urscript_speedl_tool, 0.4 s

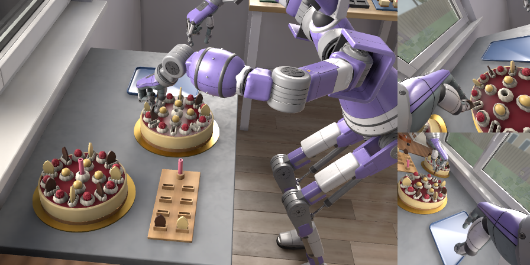R 33 784 1599, 0 100 0, -90 0 -44, 25, tips 15 19 125, 15 75 126, 6 43 74, -10 40 66. L -97 824 1241, 1 100 0, 79 -1 -61, 0, tips 15 -38 125, 17 -54 126, 6 -44 68, -10 -41 60. Base. Camera 1756, 2 59 81, 100 -4 0

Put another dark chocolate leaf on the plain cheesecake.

speedl(in_tool([0.000, 0.000, 0.000, 0.00, 0.00, 0.00]), a=5) # right
rq_move(190) # right
set_thumb([0.000, 0.000, 0.000]) # right
set_index([0.000, 0.000, 0.000]) # right
set_middle([0.000, 0.000, 0.000]) # right
set_ring([0.000, 0.000, 0.000]) # right
speedl(in_tool([0.023, -0.025, 0.015, 0.01, -0.01, 0.25]), a=5) # left
rq_move(255) # left
set_thumb([0.000, 0.000, 0.000]) # left
set_index([0.000, 0.000, 0.000]) # left
set_middle([0.000, 0.000, 0.000]) # left
set_ring([0.000, 0.000, 0.000]) # left
set_base([0.000, 0.000, 0.000])
